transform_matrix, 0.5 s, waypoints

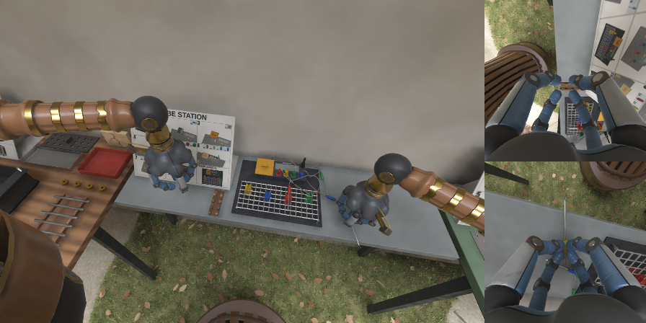R 519 -310 41, 0 0 -100, 52 85 0, 10, tips 0 -15 177, 15 1 178, 1 14 177, -15 -1 177. L 483 291 169, 2 -1 -100, 71 70 1, 29, tips 0 24 179, 25 0 179, 0 -24 179, -24 0 179. Base. Camera 112 13 769, 63 11 -77, 17 -99 0
right matrix: -0.853 0.521 -0.003 0.519 0.521 0.853 0.004 -0.310 0.004 0.002 -1.000 0.041; gripper: 0.010; thumb: 0.000 -0.015 0.177; index: 0.015 0.001 0.178; middle: 0.001 0.014 0.177; ring: -0.015 -0.001 0.177
left matrix: -0.704 0.710 0.017 0.483 0.710 0.704 -0.009 0.291 -0.019 0.006 -1.000 0.169; gripper: 0.029; thumb: 0.000 0.024 0.179; index: 0.025 0.000 0.179; middle: 0.000 -0.024 0.179; ring: -0.024 0.000 0.179
base: 0.000 0.000 0.000

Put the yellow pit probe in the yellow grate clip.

right matrix: -0.795 0.607 -0.003 0.589 0.607 0.795 0.000 -0.309 0.002 -0.001 -1.000 0.112; gripper: 0.000; thumb: 0.000 -0.009 0.174; index: 0.006 -0.002 0.172; middle: -0.001 0.006 0.173; ring: -0.007 0.001 0.173
left matrix: -0.704 0.710 0.017 0.483 0.710 0.704 -0.011 0.292 -0.020 0.005 -1.000 0.169; middle: 0.000 -0.025 0.179; ring: -0.025 0.000 0.179
